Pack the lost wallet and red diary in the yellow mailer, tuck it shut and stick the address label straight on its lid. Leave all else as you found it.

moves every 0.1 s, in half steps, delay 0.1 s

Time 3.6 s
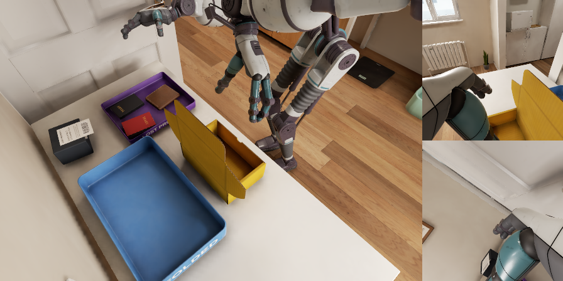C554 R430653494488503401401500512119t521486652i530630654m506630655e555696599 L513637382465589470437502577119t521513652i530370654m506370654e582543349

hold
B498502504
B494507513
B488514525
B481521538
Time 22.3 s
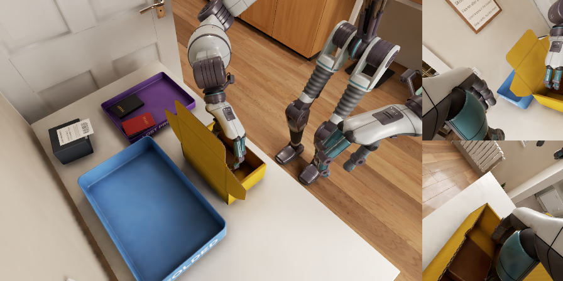C554 R503679376474594477563498422098t521498654i529616655m506616654e498652517 L564632327473594478593531518051t522477653i530407654m506407654e716608345

R467438584t500502500
R454464593501504497500t500501500i501500500
R444484597501506497500
R438498599502506499500
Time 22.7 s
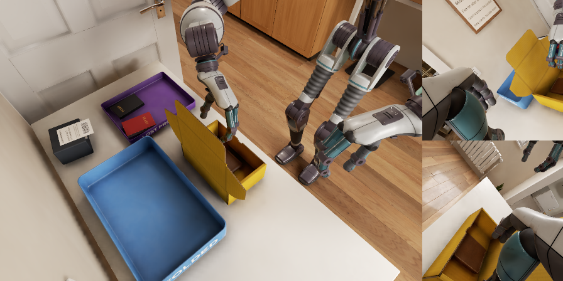C554 R496668394474594478561498421097t521499653i530616655m506616654e494647535 L564632328473594478593531518051t522477653i530407654m506407654e717608345

R435498598500506500500
R436502595500506500500
R429504588502506499500
R417510567502506499500
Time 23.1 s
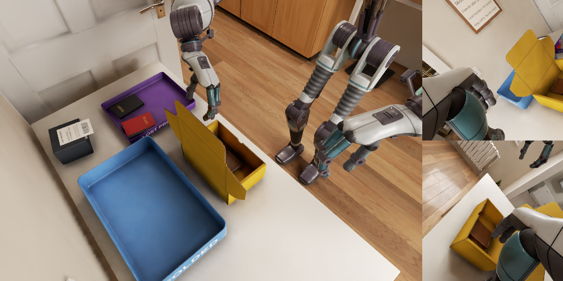C554 R484667412473594478558498418097t521499653i530616655m506616654e494644551 L564632328473594478593531518051t522477653i530407654m506407654e717608345

R402518544500508500500
R394526518500508500500
R389528499501506502500
R390528489501506502500
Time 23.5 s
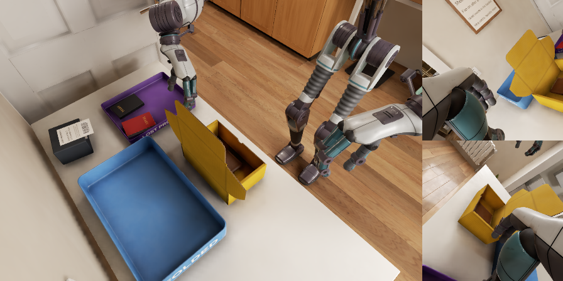C554 R462671423473594480553497415097t521499653i530616655m506616654e494641557 L564632328473594478593531518051t522477653i530407654m506407654e716608345

R390530489501506502500
R392528490500506500500e488492453
R392530490501506502500e487490448
R396534488501508502500e488494443
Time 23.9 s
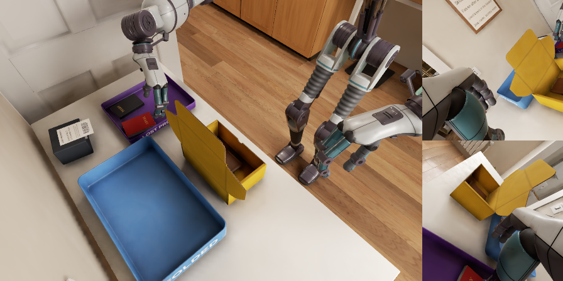C554 R441677421473594481551497414097t521499653i530616655m506616654e492641549 L564632328473594478593531518051t522477653i530407654m506407654e716608345

R408540484501508502500e492498441
R438540486e498502453
R470534487e503504472
R492522491499502503500
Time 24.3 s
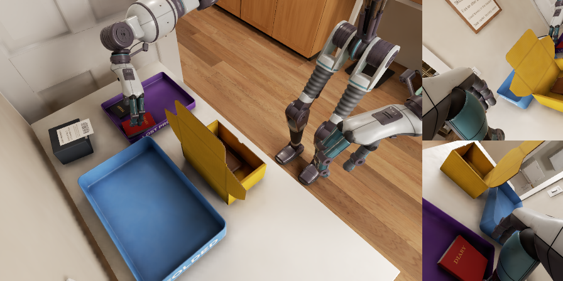C554 R422685419472594482547497412097t521499653i530616655m506616654e490640536 L564632327473594478593531518051t522477653i530407654m506407654e716608345

hold
R500500500
hold
hold
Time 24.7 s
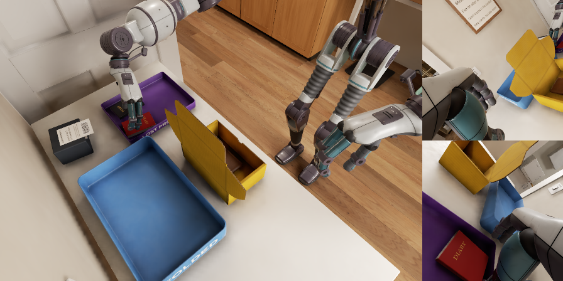C554 R421687418471594482546497411097t521499653i530616655m506616654e490641536 L564632328473594478593531518051t522477653i530407654m506407654e716608345

hold
R499506503t500503500i500496500m500496500
R498516504i500498500m500499500
R493532507t500510501i499494501m500496500
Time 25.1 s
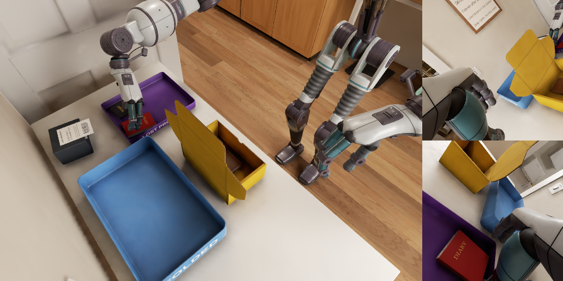C554 R421688418471594482546498411096t521500653i530616655m506616654e491641536 L564632328473594478593531518051t522477653i530407654m506407654e716608345

R491542508t500502500i500498500
R493542507t500504500i500496500
R498530501t500509500i500493500m500496500
R506520494t500498500i500501500m500500501
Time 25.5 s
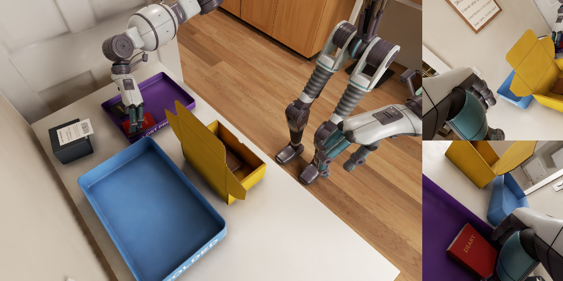C554 R419695420471594482546497411086t521505654i530611655m506612654e492644535 L564632328473594478593531518051t522477653i530407654m506407654e716608345

R511514488i500503500
R511518491m500502500
R504522495
R500518500
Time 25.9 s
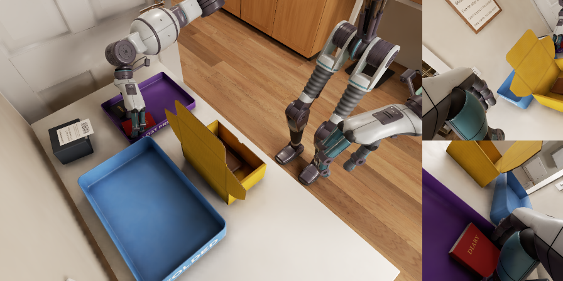C554 R421699418471594482546497411087t521504654i530611655m506612655e493645534 L564632328473594478593531518051t522477653i530407654m506407654e716608345

hold
hold
Rt501500500i500499500m500498500
Rt501503500i500496500m500495500
hold
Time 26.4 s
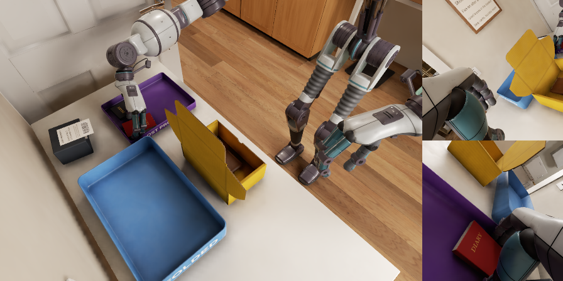C554 R421700418471594482546498411087t520504653i530612655m506610654e493646534 L564632328473594478593531518051t522477653i530407654m506407654e716608345

Rt501504500i500495500m500495500
Rt501504500m500495500
Rt501504500i500495500m500495500
Rt501505500i501495500m500495500
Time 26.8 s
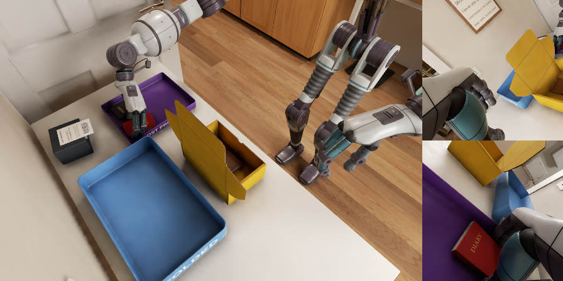C554 R421700418471594482546498411081t520505653i529609654m506604654e493646534 L564632328473594478593531518051t522477653i530407654m506407654e716608345

Rt501505500i501495500m500495500
Rt501505500i501494500m500495500
Rt501505500m500495500
Rt501501500i500494500m501500500
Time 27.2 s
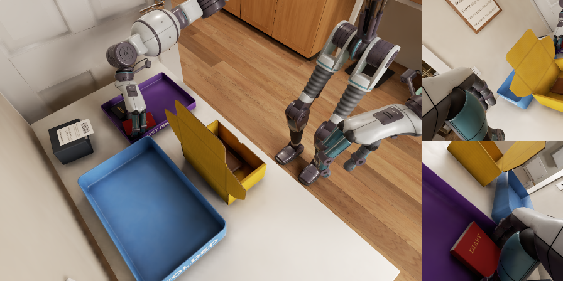C554 R421700418471594482546497411074t520508653i530604654m506599655e493646534 L564632328473594478593531518051t522477653i530407654m506407654e716608345

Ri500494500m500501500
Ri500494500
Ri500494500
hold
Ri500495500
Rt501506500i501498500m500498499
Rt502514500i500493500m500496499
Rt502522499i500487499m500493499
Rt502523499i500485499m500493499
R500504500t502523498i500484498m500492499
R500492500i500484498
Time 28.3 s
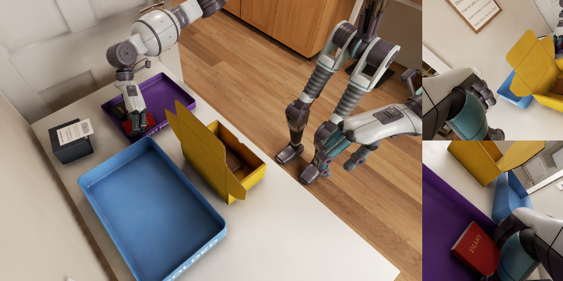C554 R421700418471594482546497411068t520511653i529601654m505598654e493646534 L564632328473594478593531518051t522477653i530407654m506407654e716608345

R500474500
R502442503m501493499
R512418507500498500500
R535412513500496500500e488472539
